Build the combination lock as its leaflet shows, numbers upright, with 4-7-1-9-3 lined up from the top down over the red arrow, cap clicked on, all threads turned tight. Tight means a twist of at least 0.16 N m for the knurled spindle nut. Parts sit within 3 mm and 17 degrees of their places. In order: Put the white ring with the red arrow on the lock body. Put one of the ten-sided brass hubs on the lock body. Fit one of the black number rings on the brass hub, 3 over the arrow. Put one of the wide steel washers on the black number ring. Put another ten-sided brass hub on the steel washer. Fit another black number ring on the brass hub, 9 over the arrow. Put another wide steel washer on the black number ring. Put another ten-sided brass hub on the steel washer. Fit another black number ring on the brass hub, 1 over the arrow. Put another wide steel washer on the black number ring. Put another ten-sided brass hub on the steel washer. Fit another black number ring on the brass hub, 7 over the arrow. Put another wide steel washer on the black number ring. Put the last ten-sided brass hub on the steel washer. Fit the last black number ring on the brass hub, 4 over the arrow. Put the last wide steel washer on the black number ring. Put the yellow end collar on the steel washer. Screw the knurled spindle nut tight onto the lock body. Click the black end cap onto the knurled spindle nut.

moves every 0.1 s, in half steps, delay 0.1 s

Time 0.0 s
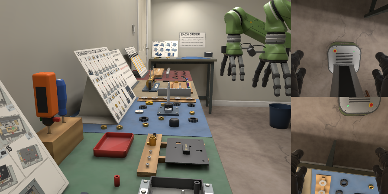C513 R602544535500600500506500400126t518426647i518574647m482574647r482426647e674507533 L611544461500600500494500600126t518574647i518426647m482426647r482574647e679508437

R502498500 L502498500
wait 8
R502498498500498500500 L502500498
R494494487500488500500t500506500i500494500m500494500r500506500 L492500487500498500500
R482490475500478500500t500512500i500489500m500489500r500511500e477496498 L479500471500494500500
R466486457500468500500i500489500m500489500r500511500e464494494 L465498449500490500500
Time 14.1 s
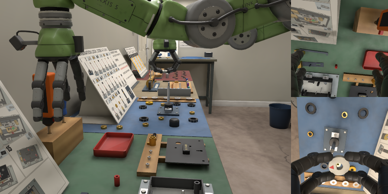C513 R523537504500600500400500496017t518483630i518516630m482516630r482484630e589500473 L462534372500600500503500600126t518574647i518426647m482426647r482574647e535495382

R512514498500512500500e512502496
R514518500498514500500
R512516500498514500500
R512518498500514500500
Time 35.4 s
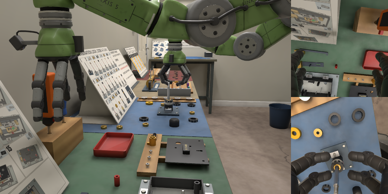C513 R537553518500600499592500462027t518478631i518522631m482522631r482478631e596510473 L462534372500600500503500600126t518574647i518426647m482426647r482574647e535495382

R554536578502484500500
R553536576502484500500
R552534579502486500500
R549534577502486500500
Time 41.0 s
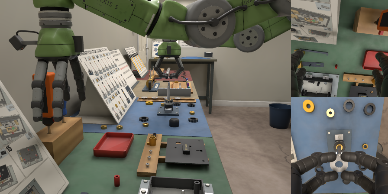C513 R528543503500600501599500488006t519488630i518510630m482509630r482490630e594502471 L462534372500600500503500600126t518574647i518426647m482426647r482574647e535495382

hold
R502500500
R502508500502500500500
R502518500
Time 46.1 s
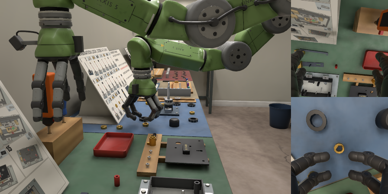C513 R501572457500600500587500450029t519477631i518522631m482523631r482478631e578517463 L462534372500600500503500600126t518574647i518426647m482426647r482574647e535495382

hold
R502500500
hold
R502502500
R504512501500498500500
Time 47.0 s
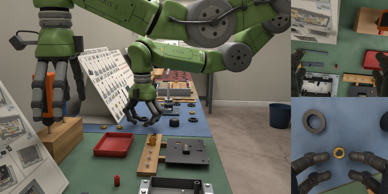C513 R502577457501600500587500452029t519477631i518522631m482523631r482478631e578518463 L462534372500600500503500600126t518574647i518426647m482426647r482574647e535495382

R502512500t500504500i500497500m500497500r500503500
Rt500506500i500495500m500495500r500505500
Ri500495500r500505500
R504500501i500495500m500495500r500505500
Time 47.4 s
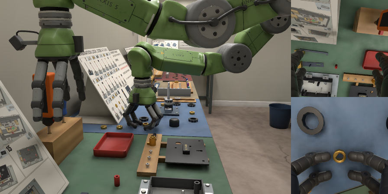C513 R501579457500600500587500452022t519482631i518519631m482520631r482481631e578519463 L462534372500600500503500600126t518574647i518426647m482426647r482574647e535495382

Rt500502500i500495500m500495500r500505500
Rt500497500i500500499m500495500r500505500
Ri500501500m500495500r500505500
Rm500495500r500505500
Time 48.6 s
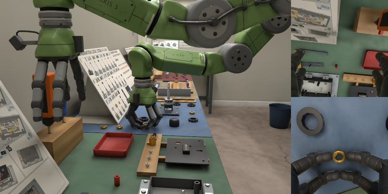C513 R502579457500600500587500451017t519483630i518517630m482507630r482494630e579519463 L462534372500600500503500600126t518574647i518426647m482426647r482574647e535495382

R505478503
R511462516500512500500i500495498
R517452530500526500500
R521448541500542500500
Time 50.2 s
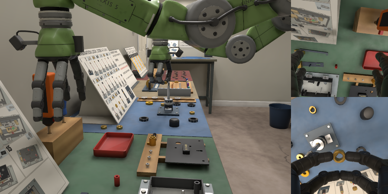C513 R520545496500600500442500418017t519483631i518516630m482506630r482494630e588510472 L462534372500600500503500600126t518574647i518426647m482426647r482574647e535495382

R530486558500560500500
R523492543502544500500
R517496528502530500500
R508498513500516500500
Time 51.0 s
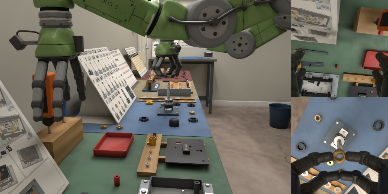C513 R525543508500600500413500452017t519483631i518516630m482506630r482494630e589508474 L462534372500600500503500600126t518574647i518426647m482426647r482574647e535495382

hold
hold
R502508500
R504516497502498500500
R504520499e506510497
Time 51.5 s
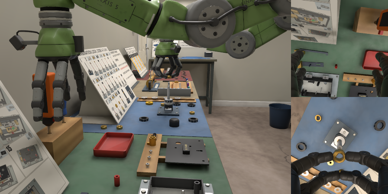C513 R525544508501600500413501451017t519483631i518516630m482506630r482494630e589509474 L462534372500600500503500600126t518574647i518426647m482426647r482574647e535495382

R502522500e506506497
R502524500e506508497
R502524500
R502522500
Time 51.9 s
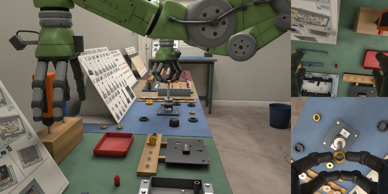C513 R525549507501600501413501451017t519483631i518516630m482506630r482494630e590511473 L462534372500600500503500600126t518574647i518426647m482426647r482574647e535495382

R502522500
R502528500
R502534500
R502540500e508514497
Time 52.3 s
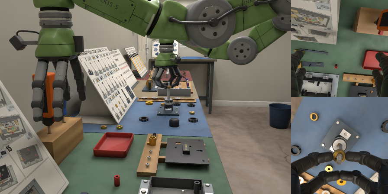C513 R525555507501600501413501451017t519483631i518516630m482506630r482494630e591515473 L462534372500600500503500600126t518574647i518426647m482426647r482574647e535495382

R504542499
R504536499
R502526500i500497499
R502514500t500501500i500499500m500499500r500501500
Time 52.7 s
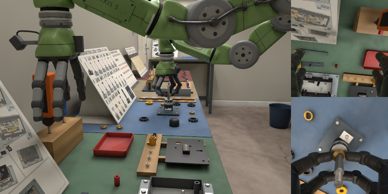C513 R525563507501600501413501451017t519483631i518516630m482506630r482494630e592517472 L462534372500600500503500600126t518574647i518426647m482426647r482574647e535495382

R502504500t500499500i500501500m500501500r500499500
Rt500498500
Rt500498500i500502500m500502500r500498500
Rt500497500i500502500m500503500r500497500
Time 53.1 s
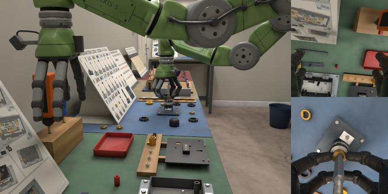C513 R525565507501600501413501451021t519481631i518518631m482508630r482492630e592518472 L462534372500600500503500600126t518574647i518426647m482426647r482574647e535495382

Rt500495500i500506500m500508500r500492500
Rt500496500m500512500r500488500
Rt500499500i500504500
Rt500504500i500499500m500504500r500495500
R502486500t500499500i500502500m500505500r500494500
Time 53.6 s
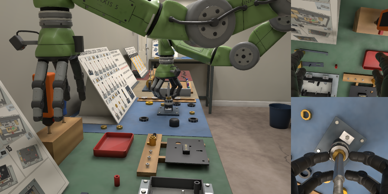C513 R525565507501600501413501451029t519478631i518523631m482519631r482482630e592518472 L462534372500600500503500600126t518574647i518426647m482426647r482574647e535495382

R502468500t500498500i500501500r500496500
R502444500i500501500
R502424502t500499500i500499500
R518426513
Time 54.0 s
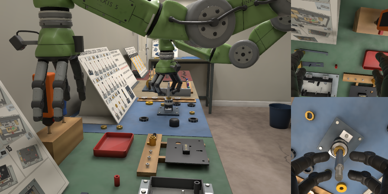C513 R525556508500600501413501451031t519477631i518524631m482522631r482477631e591513473 L462534372500600500503500600126t518574647i518426647m482426647r482574647e535495382

R537438528498502500500
R556472543
R568510556
R573536559
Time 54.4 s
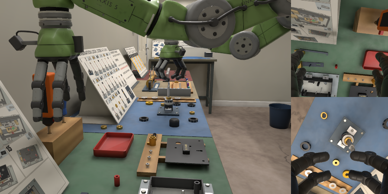C513 R534546515500600500413500451031t519477631i518524631m482523631r482477631e595510473 L462534372500600500503500600126t518574647i518426647m482426647r482574647e535495382

R568548558
R565558550
R562564542500502500500
R553566528
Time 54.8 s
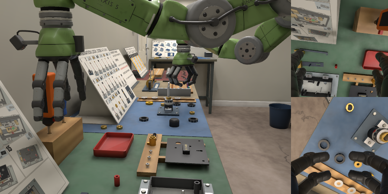C513 R548558527500600500413500451030t519477631i518523631m482523631r482477631e600515473 L462534373500600500503500600126t518574647i518426647m482426647r482574647e535495382

R544566511
R530552499
R517532495
R509516494
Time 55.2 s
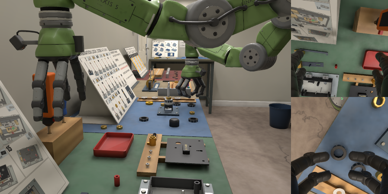C513 R556570529500600499412499452030t519477631i518523631m482523631r482477631e603519469 L462534373500600500503500600126t518574647i518426647m482426647r482574647e535495382

hold
hold
hold
hold
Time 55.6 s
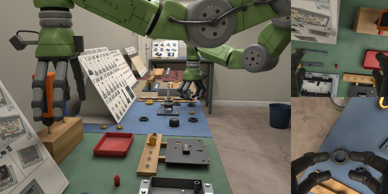C513 R556571529500600500412500452030t519477631i518523631m482523631r482477631e604520469 L462534372500600500503500600126t518574647i518426647m482426647r482574647e535495382

hold
hold
R502500498
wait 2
R500512498
R498524498
R500528500
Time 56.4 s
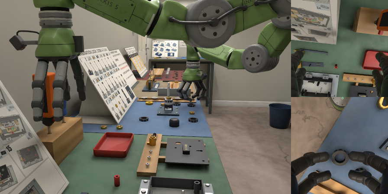C513 R556574528500600500412500452030t519477631i518523631m482523631r482477631e604520469 L462534372500600500503500600126t518574647i518426647m482426647r482574647e535495382

R502526500
R502520500
R502514498t500504500i500497500m500497500r500503500
Rt500506500i500495500m500495500r500505500
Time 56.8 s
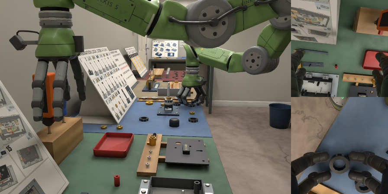C513 R556579528500600500412500452030t519477631i518523631m482523631r482477631e604522468 L462534373500600500503500600126t518574647i518426647m482426647r482574647e535495382

Ri500495500
Ri500495500m500495500r500505500
Rt500502500i500495500m500495500r500505500
Rt500502500i500495500m500495500r500505500
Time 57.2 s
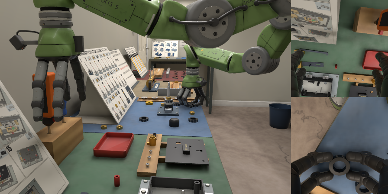C513 R556579528500600500412500452019t519483631i518517631m482518631r482482631e604522468 L462534372500600500503500600126t518574647i518426647m482426647r482574647e535495382

Rt500503500i500499500m500500499r500500499
Rt500500499i500497498m500497498r500503498
R502498500t500501498i500495497m500496497r500505497
R499492504t500500498i500496497m500496498r500504498
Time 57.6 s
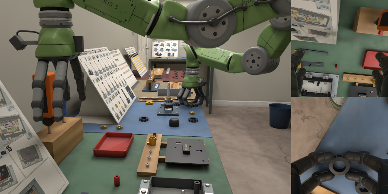C513 R556579528500600500412500452017t519483631i518516631m482517630r482483631e604522468 L462534373500600500503500600126t518574647i518426647m482426647r482574647e535495382

R497480507i500497499m500497499
R490462504500488500500r500504499
R485446496500472500500
R478438491500454500500
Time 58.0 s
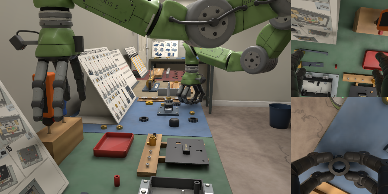C513 R554573529500600500415500447017t519483630i518516631m482516630r482483631e602520470 L462534373500600500503500600126t518574647i518426647m482426647r482574647e535495382

R474436488500440500500t500501500i500497498r500504498
R471436485500428500500i500496498m500497499r500505498
R468438479498420500500
R465442473498416500500
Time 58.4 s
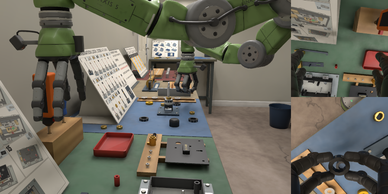C513 R548559526500600500449500414016t519483630i518515630m482516630r482484631e600513472 L462534372500600500503500600126t518574647i518426647m482426647r482574647e535495382

R463448470500414500500
R462452464500412500500
R459456458500412500500i500497499
R458464452498414500500
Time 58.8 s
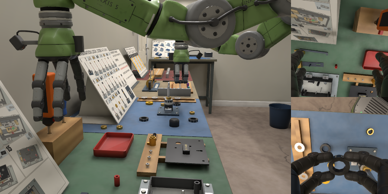C513 R540548519500600500512500401016t519483630i518515630m482516630r482484631e597506472 L462534373500600500503500600126t518574647i518426647m482426647r482574647e535495382

R457472450498416500500
R460480452500426500500
R464486455500438502500
R478492463498454502500
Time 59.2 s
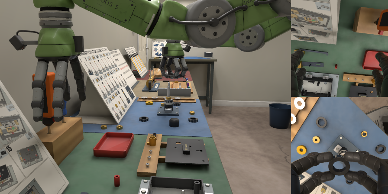C513 R530543508500600501565500424016t519483630i518515630m482516630r482484631e595501471 L462534372500600500503500600126t518574647i518426647m482426647r482574647e535495382

R489498473498468500500
R497498484498484500500
hold
hold
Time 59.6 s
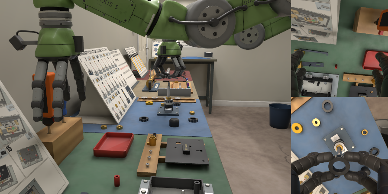C513 R528542503500600500579500439016t519483630i518515630m482516630r482484631e594500471 L462534372500600500503500600126t518574647i518426647m482426647r482574647e535495382

R502500502500500502500
Rr500505497
R502500500500500500500
hold
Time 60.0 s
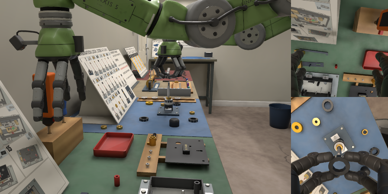C513 R528543503500600500579500439016t519483630i518515630m482516630r482484631e595500471 L462534372500600500503500600126t518574647i518426647m482426647r482574647e535495382

hold
R502510500500504502500
R502524500500508502500
R502538502500506502500
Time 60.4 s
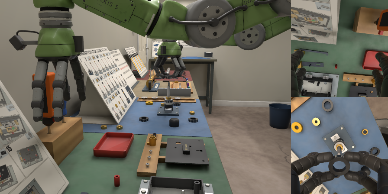C513 R528544503499600500578501437016t519483630i518515630m482516630r482484630e595502471 L462534372500600500503500600126t518574647i518426647m482426647r482574647e535495382

R502546500
R502552500e508520497
R504552499
R504546499
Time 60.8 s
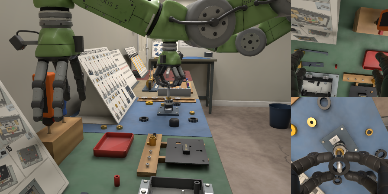C513 R527555504499600500577501436016t519483630i518515630m482516630r482484630e596507470 L462534372500600500503500600126t518574647i518426647m482426647r482574647e535495382

R502536500
R502524500
R502518500
R502516500
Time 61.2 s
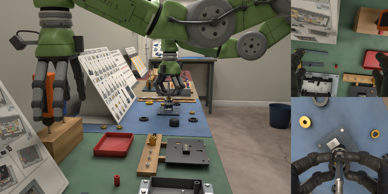C513 R528562504499600500577501436016t519483630i518515630m482516630r482484630e597510470 L462534372500600500503500600126t518574647i518426647m482426647r482574647e535495382

R502514500i500498499r500504498
R504508499i500499500m500499500r500501500
Rt500499500i500501500m500501500r500499500
R502500500t500498500m500502500r500498500
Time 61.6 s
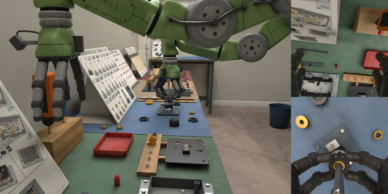C513 R528565503499600500577501436017t519483630i518515631m482516630r482484631e597511469 L462534372500600500503500600126t518574647i518426647m482426647r482574647e535495382

Rt500497500i500502500m500502500r500498500
Rt500497500i500503500m500503500r500497500
Ri500504500m500503500r500497500
hold
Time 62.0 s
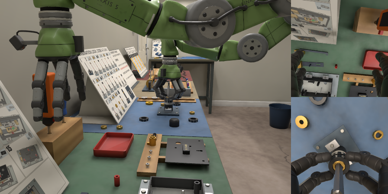C513 R528565503499600500577501436022t519480630i518518631m482518631r482481631e597511469 L462534372500600500503500600126t518574647i518426647m482426647r482574647e535495382

R502494502t500499500i500503500m500503500r500498500
R502480500
R502460500
R502440500i500501500
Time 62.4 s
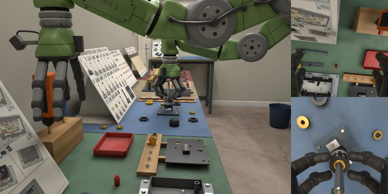C513 R528562504498600500577501436026t519479630i518521631m482521631r482479631e597509470 L462534372500600500503500600126t518574647i518426647m482426647r482574647e535495382

R505430503500504500500
R509430515500514498500
R513444532498526498500
R519474556498532498500
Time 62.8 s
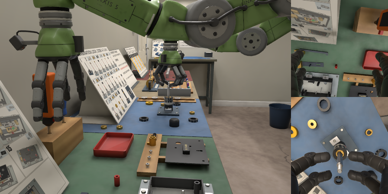C513 R529547506498600500572501431027t519478630i518522631m482522631r482478631e595503471 L462534372500600500503500600126t518574647i518426647m482426647r482574647e535495382

R524502573500534498500
R527516579500536500500
R527524577500536500500
R528528572502536500500
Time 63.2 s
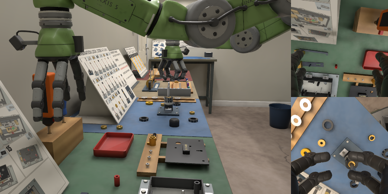C513 R533548521499600499551500414027t519478630i518522631m482522631r482478631e592504477 L462534373500600500503500600126t518574647i518426647m482426647r482574647e535495382

R528530572502536500500
R526534571502536500500
R524538569502534498500
R524540569502534500500
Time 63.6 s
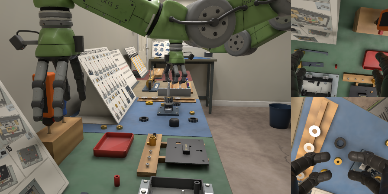C513 R538556537499600499527499404027t519478630i518522631m482522631r482478631e590508483 L462534372500600500503500600126t518574647i518426647m482426647r482574647e535495382

R523542565502536500500
R522544557502536500500
R517542544502534500500
R511532527502528500500
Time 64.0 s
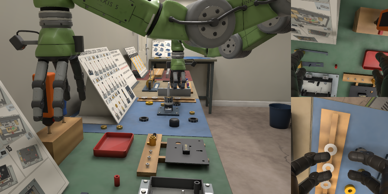C513 R543565551500600499501499400027t519478630i518522631m482522631r482478631e588510490 L462534373500600500503500600126t518574647i518426647m482426647r482574647e535495382

R506520513502520500500
R503510504502510502500
hold
hold
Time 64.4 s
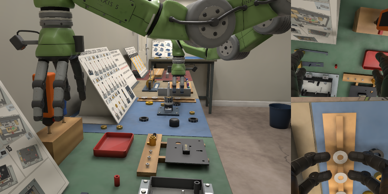C513 R543569554500600499488499401027t519478630i518522631m482522631r482478631e588511491 L462534373500600500503500600126t518574647i518426647m482426647r482574647e535495382

hold
R500512498
R499524496
R499528496
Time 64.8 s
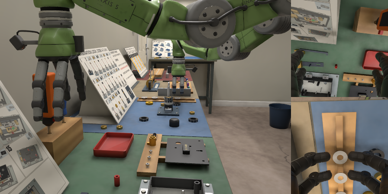C513 R543571554500600500488500401027t519478630i518522631m482522631r482478631e588512491 L462534373500600500503500600126t518574647i518426647m482426647r482574647e535495382

R502528498
R502520500
R502512500
hold
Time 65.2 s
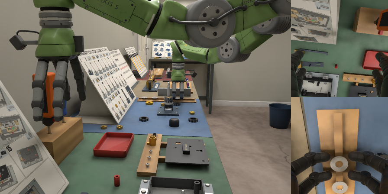C513 R543576553500600500488500401027t519478630i518522631m482522631r482478631e588514491 L462534373500600500503500600126t518574647i518426647m482426647r482574647e535495382

hold
hold
Rt500503501i500497500m500497500r500503500
Rt500505501i500495500m500495500r500505500
Rt500505500i500495500m500495500r500505500
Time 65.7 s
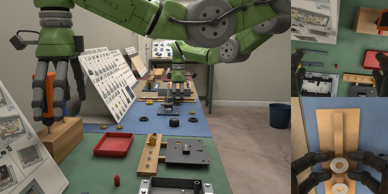C513 R543577553500600500488500401025t519480631i518521631m482521631r482480631e588514491 L462534373500600500503500600126t518574647i518426647m482426647r482574647e535495382

Rt500504500i500495500m500495500r500505500
Rt500503500i500495500m500495500r500505500
Ri500495500m500495500r500505500
Rt500503500i500495500m500495500r500505500
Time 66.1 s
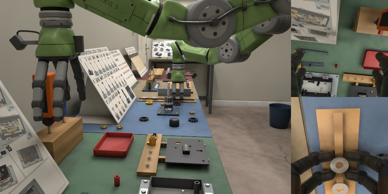C513 R543577553500600500488500401014t519485631i518515631m482515631r482485631e588514491 L462534373500600500503500600126t518574647i518426647m482426647r482574647e535495382

Rt500503500i500495500m500495500r500505500
Rt500504500i500499500m500499500r500500499
Rt500500499i500498499m500498499r500503498
Rt500501498i500495497m500495497r500506496
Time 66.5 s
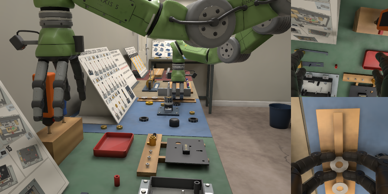C513 R543576553499600500488500401009t519487631i518513632m482512631r482487631e588514491 L462534372500600500503500600126t518574647i518426647m482426647r482574647e535495382

hold
R502500500
R502490498
R499476494
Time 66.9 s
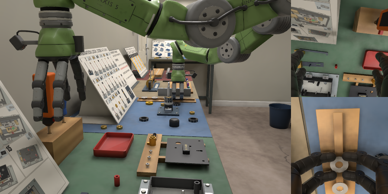C513 R543576553500600500488500401008t519487630i518512631m482511631r482487631e588514491 L462534373500600500503500600126t518574647i518426647m482426647r482574647e535495382

R494458479r500506497
R489446461t500502499i500496498m500497498r500505498
R485436446
R479432435
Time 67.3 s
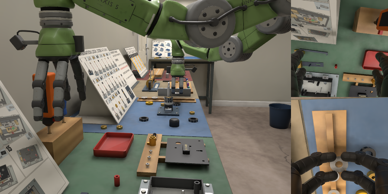C513 R541565546499600500488500401006t519488630i518510630m482510630r482489630e590512486 L462534373500600500503500600126t518574647i518426647m482426647r482574647e535495382

R478434427m500496498
R475440425
R475444421
R474448419498500498500
